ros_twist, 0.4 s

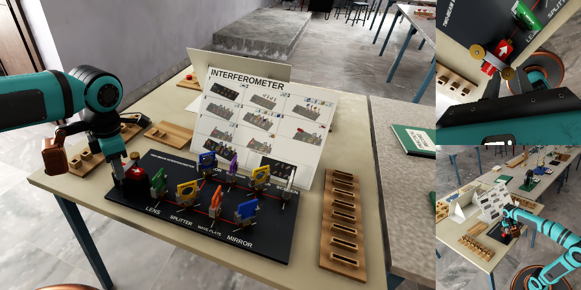R 435 19 123, 1 1 -100, -36 -93 -1, 35. Base. Camera 200 -468 580, 64 47 -61, 61 -79 3

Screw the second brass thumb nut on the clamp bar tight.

twist: {linear: {x: 0.001, y: 0.001, z: 0.000}, angular: {x: 0.01, y: 0.00, z: 0.12}}
gripper: {position: 0.035}
cmd_vel: {linear: {x: 0.000, y: 0.000}, angular: {z: 0.000}}
